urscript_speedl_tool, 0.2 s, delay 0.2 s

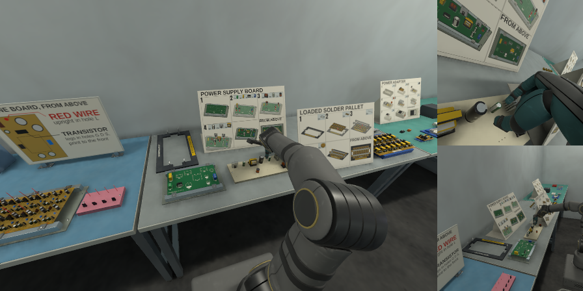R 236 453 544, 3 99 15, 60 -13 79, 14, tips 12 20 105, 12 58 105, 6 36 62. Base. Camera 528, 0 59 80, 100 0 0

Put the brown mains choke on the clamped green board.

speedl(in_tool([-0.089, 0.082, 0.033, 0.20, -0.21, 0.88]), a=5)
rq_move(209)
set_thumb([0.000, 0.000, 0.000])
set_index([0.000, 0.000, 0.000])
set_middle([0.000, 0.000, 0.000])
set_base([0.000, 0.000, 0.00])
